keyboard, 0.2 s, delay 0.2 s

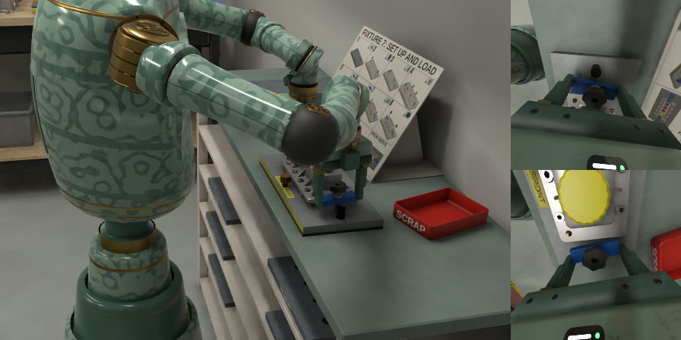R 186 630 1247, 2 100 0, 94 -2 35, 79. L 122 629 1514, 0 100 0, 100 0 9, 79. Base. Camera 691, 1 42 91, 100 -3 0

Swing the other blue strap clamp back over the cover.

R> d2 w2 k1 q17 j1 x10 L> d3 s1 e16 j1 x9
